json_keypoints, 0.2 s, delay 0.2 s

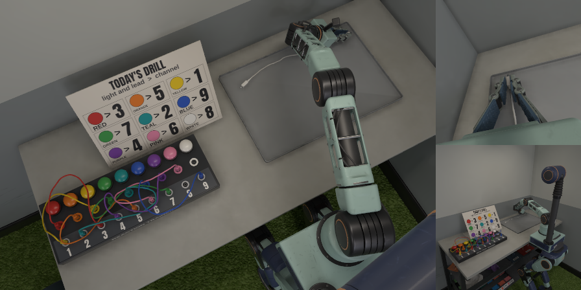R 653 -461 29, 1 -86 -50, -100 -1 0, 11. Base. Camera 85 351 1178, 31 -15 -94, -45 -89 -1
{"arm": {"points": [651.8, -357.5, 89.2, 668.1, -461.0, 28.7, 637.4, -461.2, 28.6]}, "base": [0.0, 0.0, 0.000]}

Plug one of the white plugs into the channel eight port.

{"arm": {"points": [639.1, -330.7, 158.2, 652.1, -427.2, 87.4, 632.1, -427.7, 87.2]}}
